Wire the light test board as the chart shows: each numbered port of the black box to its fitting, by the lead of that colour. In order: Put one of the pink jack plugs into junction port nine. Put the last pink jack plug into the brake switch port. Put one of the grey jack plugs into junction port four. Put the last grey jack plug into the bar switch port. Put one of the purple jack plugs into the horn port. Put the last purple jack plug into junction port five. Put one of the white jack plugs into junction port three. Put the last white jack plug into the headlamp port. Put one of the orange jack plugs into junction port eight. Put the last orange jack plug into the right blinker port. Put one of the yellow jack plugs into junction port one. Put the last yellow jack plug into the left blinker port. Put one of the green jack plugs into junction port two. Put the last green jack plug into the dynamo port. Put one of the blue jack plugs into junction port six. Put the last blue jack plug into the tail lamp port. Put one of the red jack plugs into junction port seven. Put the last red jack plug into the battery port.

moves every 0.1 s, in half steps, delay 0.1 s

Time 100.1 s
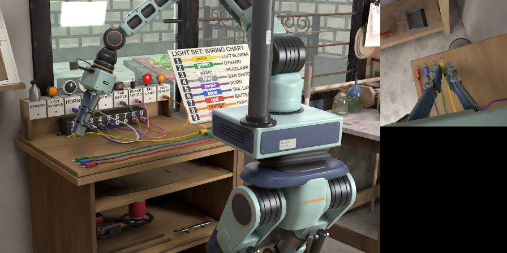C515 R423607639465591476443499582011e519494673

R483456553500552500500
R481476553500556500500
R481486555500556500500
R483490555500556500500
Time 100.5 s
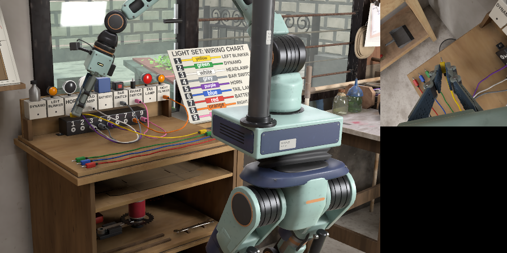C515 R420597650459591490476501597011e522484663

R483492555502556501500
R481492555502556501500
R481492553500556500500
R483492555500556500500
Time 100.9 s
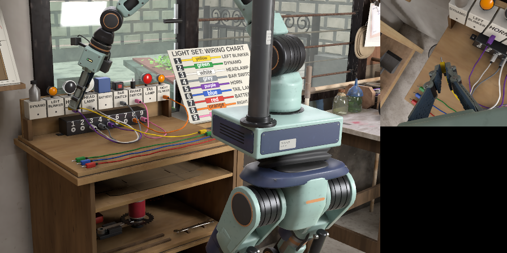C515 R416595662459591507518501598011e517480652

R483492555502558501500
R483496553503558499500
R483502553501556498500e459524477
R485522550500550500500e455534488
